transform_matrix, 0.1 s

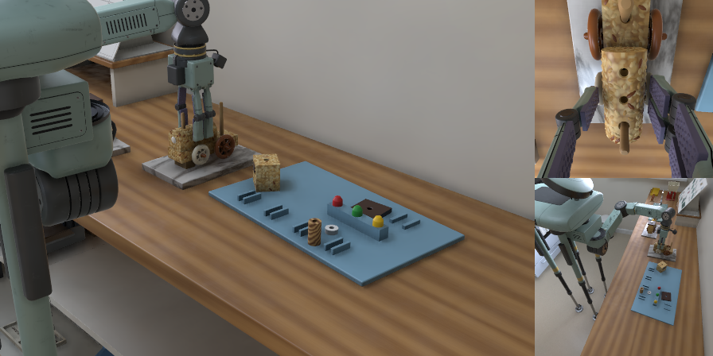R 614 275 93, 0 0 -100, 9 -100 0, 53. Base. Camera -169 -967 632, 56 72 -41, 79 -62 1
matrix: 0.996 0.090 0.001 0.614 0.090 -0.996 0.001 0.275 0.001 0.000 -1.000 0.093; gripper: 0.053
base: 0.000 0.000 0.000

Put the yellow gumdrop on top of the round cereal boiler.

matrix: 0.996 0.089 0.000 0.615 0.089 -0.996 0.001 0.274 0.001 -0.001 -1.000 0.123
